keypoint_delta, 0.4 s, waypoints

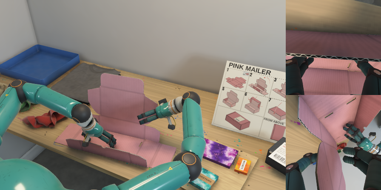R -32 838 1028, -79 55 25, -52 -40 -76, 45, tips 0 -33 130, 12 30 130, -12 29 130. L -222 933 998, 17 93 32, -93 4 37, 104, tips 0 61 145, 12 -60 146, -12 -59 147. Base. Camera 954, -2 57 82, 100 4 0

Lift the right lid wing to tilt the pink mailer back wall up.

R485507447471482473509511456t500503500i500499500m500499500 L501513501493499500501501497t500499501i500496501m500500500 B500500500
